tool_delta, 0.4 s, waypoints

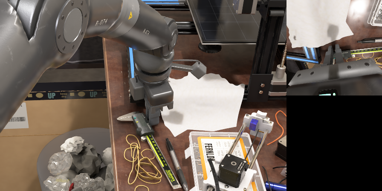R 42 618 819, 4 98 20, 32 17 -93, 10. Camera 636, 2 57 82, 100 -4 0

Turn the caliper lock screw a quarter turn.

R499502502502501501490
